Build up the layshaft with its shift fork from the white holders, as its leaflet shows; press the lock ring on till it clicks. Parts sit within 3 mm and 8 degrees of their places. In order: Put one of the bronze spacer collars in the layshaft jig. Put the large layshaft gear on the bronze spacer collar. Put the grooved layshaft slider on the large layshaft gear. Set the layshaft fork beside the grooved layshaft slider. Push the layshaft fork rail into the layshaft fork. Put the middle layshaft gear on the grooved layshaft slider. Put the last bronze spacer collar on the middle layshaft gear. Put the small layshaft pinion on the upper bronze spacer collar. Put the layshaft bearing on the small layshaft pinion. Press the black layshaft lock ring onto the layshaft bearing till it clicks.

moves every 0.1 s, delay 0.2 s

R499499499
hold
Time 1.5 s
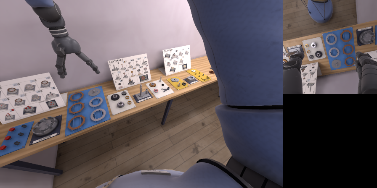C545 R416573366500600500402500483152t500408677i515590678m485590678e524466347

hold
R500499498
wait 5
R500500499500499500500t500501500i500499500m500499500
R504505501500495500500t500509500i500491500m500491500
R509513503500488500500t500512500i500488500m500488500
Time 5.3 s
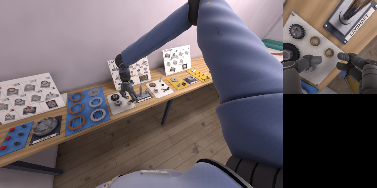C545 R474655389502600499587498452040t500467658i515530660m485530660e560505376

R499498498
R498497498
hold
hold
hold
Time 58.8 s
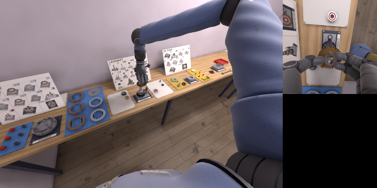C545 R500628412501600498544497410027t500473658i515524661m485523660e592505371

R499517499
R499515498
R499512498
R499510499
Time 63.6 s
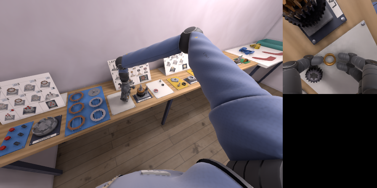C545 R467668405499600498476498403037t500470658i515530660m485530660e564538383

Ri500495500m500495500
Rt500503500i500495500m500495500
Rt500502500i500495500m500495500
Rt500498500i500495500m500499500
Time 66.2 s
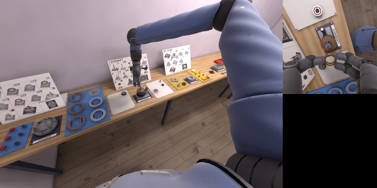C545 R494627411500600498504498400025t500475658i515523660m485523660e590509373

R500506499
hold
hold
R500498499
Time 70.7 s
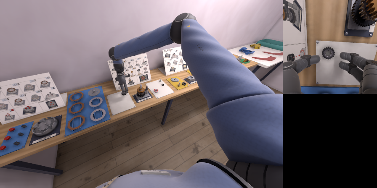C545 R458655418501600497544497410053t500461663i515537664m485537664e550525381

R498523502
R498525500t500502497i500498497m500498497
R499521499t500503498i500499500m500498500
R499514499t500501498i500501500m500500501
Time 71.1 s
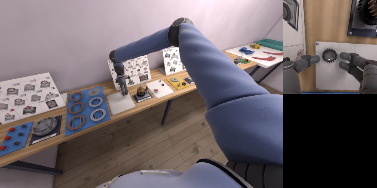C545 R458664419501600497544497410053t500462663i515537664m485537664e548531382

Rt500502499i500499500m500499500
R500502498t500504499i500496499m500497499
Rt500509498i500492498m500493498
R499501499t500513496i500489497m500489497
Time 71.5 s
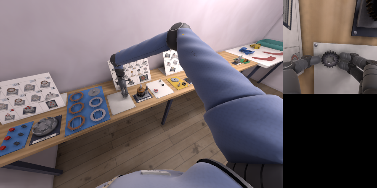C545 R457668419501600497544497410048t500465660i515535663m485535663e547534382

hold
Rt500513494i500487494m500487494
Rt500515494i500485494m500485494
hold
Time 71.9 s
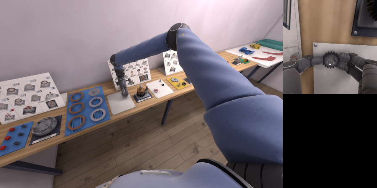C545 R457668419501600497544497410039t500470659i515532662m485532662e547534382

Rm500486495
R500494499
R500486499
R504473498500501499500
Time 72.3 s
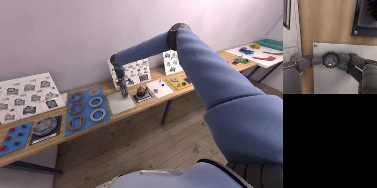C545 R458668419501600498544497410038t500470659i515531661m485531661e547534382

R511459497500503499500e513474496
R522451495500505500500e526469495
R534450493500508500500e539470494
R542452492500510500500
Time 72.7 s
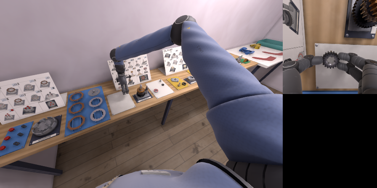C545 R463653418501600498540498408038t500470659i515531661m485531661e554524381

R544453492499511499500
R545456491499511499500
R547459490499512499500
R548470490499512499500e547486487
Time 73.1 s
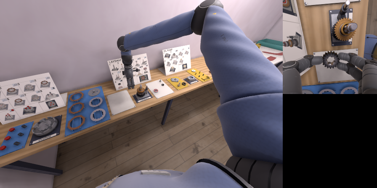C545 R478637416500600498528498404038t500470659i515531661m485531661e569515378

R546487491499512499500e542495489
R535501493499509499500e531504494
R519509496499505499500e516508499
R505509498
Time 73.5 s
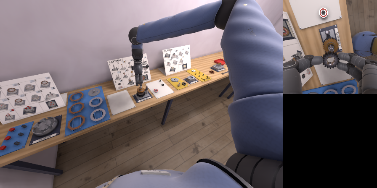C545 R498628412500600498510498401038t500470659i515531661m485531661e593509372

hold
hold
hold
hold
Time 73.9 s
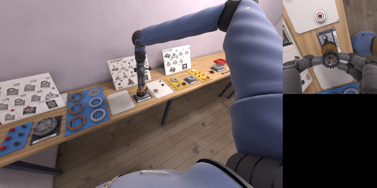C545 R500631412501600497509497400038t500470659i515531661m485531661e594511372

R500503500
R499508501500501500500
R499514501
R499517500
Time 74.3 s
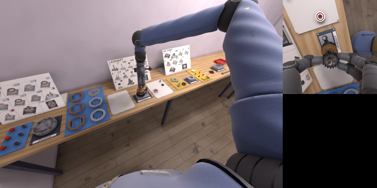C545 R500633412500600497508497400038t500470659i515531661m485531661e593512373

R499516499501500500500
R500514498
R500511499
R500508499t500512495i500490496m500490496
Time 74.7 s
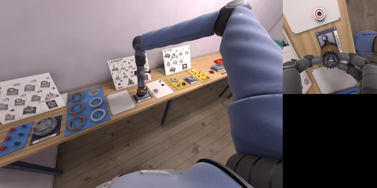C545 R500639412501600497508497400038t500470659i515531661m485530661e593515374

Rt500504499i500496499m500497499
R500499499t500499500i500501500m500501500
Rt500498500i500502500m500502500
Rt500497500i500503500m500503500
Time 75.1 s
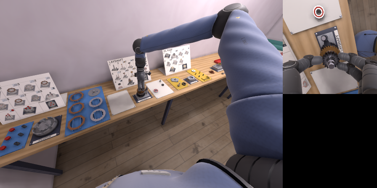C545 R500642412500600498508497400040t500469659i515532661m485532661e593518375

Rt500496501i500504501m500504500
Rt500495502i500504503m500505503
Rt500497501i500503502m500503502
R499497499t500498501i500501501
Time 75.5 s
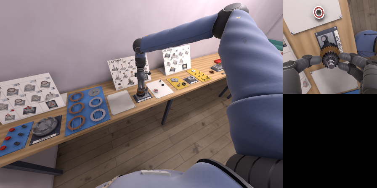C545 R500642413500600498508498400047t500465660i515535662m485535661e593518375

R499489498m500499500
R500479499t500499501i500501501m500500501e501488496
R505467501500498500500e506481492
R513464505500496500500t500499501i500500501e512481490
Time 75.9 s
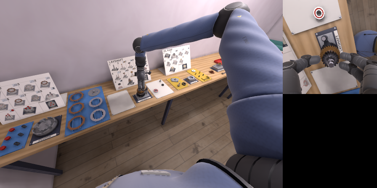C545 R500638412500600498508498400052t500462661i515537663m485537663e593515374

R529488511500492500500t500499502e520495492
R543518516500488500500e524511496
R549538519500486500500e526521498
R549540520500486500500e526520497
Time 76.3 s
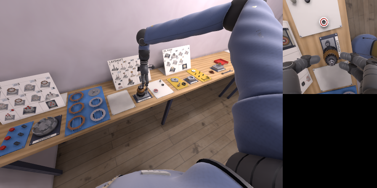C545 R511633417500600498519498402054t500461663i515537664m485538664e601511371

R547537517500487500500
R543533515501488500500
R534525512501490500500
R524518508501493500500
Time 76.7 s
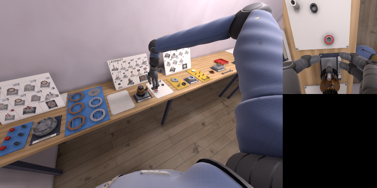C545 R529648424500600497536497407054t500461664i515537664m485538664e609517369

R512508504
R504503501501499499500
hold
hold
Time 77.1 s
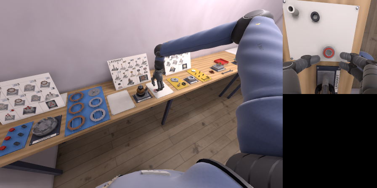C545 R538655428501600498544498410054t500461664i515537664m485538664e614522368

R499498499500500500500
hold
R499500499
R500506500
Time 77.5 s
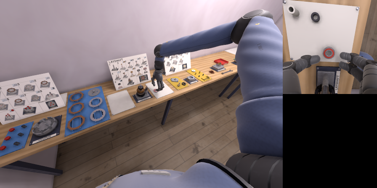C545 R538655428501600498544497410054t500461664i515537664m485538664e614522368

R500514501e500517504
R500522501e503528505
R500525500t500502497i500498497m500498497
R500521499t500503499i500498500m500498500
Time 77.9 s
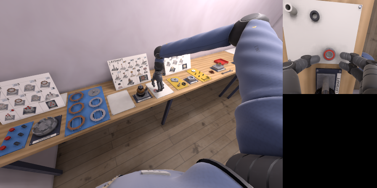C545 R538660429501600497544497410054t500461664i515537664m485538664e614525369

R499513499t500502498i500499498m500498498
R499505499t500502500i500499500m500498500
Rt500504499i500496499m500496499
Rt500506499i500495499m500495499
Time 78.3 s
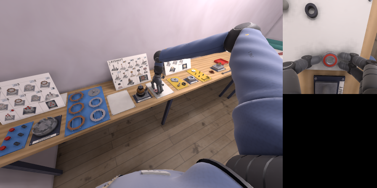C545 R538668429501600498544498410048t500464661i515535663m485535662e614533371

Rt500501498i500498497m500498497
Rt500496501i500498498m500499498
Rt500495501i500496499m500504501
Ri500495500
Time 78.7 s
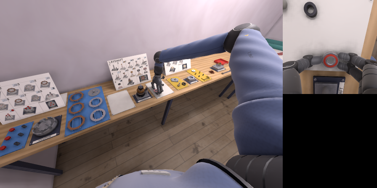C545 R538668429501600498544498410042t500467659i515532660m485532660e614533371

Ri500495500m500503501
Ri500494500
Rt500502499i500498499m500499500
Rt500508497i500495497m500494498
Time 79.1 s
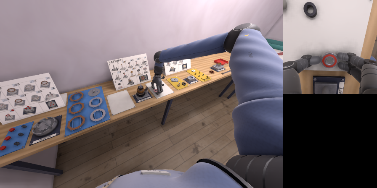C545 R538668429501600498544498410044t500464660i515528661m485535662e614533371

Rt500513495i500492495m500490497
Rt500513495i500490495m500490496
Rt500512496i500486496m500491496
Rm500493497
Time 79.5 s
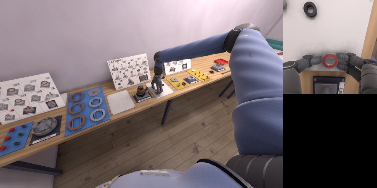C545 R538668429501600498544497410038t500468658i515528660m485530660e614533371

Rm500493497
Ri500486495
hold
R499497499t500512495i500485494m500493497
R499490499t500513495
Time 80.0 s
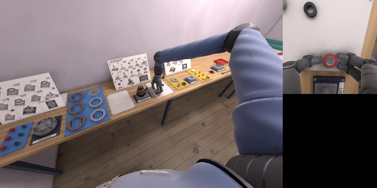C545 R538668429501600498544497410037t500468658i515527661m485529660e614533371

R498481498m500492497
R492465496
R484453492
R473449488e489475499
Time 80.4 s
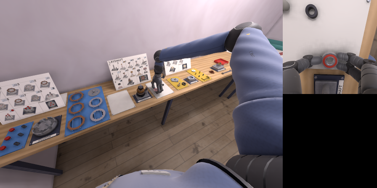C545 R538665428501600498544498410037t500468658i515527661m485529660e614531370

R465452484e481475502
R459453482e478476503
R459455482e478478503
R457458481e476480503
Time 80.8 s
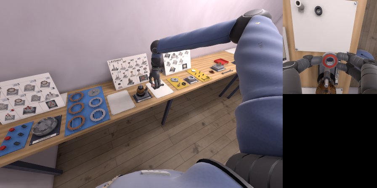C545 R528646424501600498544498410037t500468658i515527661m485529660e611520369

R456464480e470474502
R456478480e465475503
R462494483e469487505
R475506488
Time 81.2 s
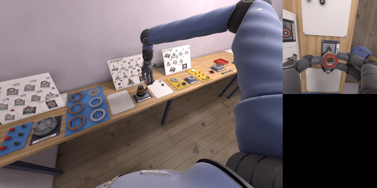C545 R508627416501600498544498410037t500468658i515527661m485529660e597506370

R489510494
R498507498
Ri500484493
hold
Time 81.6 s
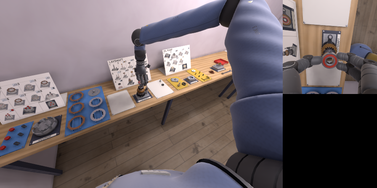C545 R500630412501600498544497410037t500468658i515527661m485529660e593507372

hold
R499504499501500498500
R500510500501499496500
R499514499
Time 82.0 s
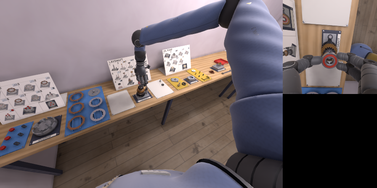C545 R500630412501600498544498410037t500468658i515527661m485529660e591507372

R499513499500500498500
R500511499
R499509499t500510497i500488495m500494498
Rt500503499i500496498m500498499
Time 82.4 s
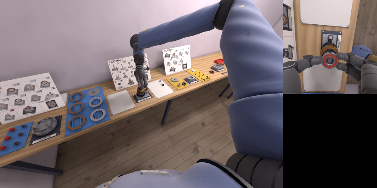C545 R500637412505600498544496410037t500468658i515527661m485528660e588510374

Rt500499500i500501500m500501500
Rt500498500i500502500m500502500
Rt500497500i500503500m500503500
Rt500496501i500504500m500504500
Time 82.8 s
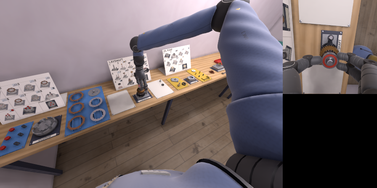C545 R500639412505600498544496410040t500467659i515528661m485530660e588511374

Rt500494505i500509503m500506504
Rt500498502i500507502m500505503
Ri500504502
R500498499
